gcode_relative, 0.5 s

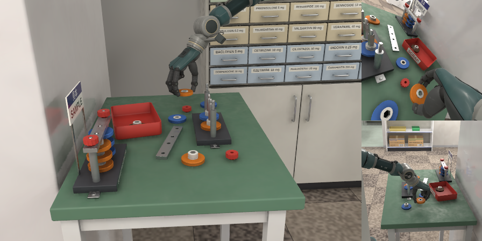R 584 -218 58, -1 0 -100, 79 62 -1, 48, tips 15 14 124, 24 77 125, 6 77 125, -10 41 58, -21 40 53. Camera 451 920 406, 12 -92 -37, -99 -12 -3

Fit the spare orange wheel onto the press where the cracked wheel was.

G91 G1 X-35.6 Y84.2 Z64.0 A0.0 B0.0 C0.0 S33.4
M100 (thumb) -0.1 1.5 -0.1
M100 (ring) -0.9 2.5 -1.8
M100 (little) -0.6 1.7 -1.7
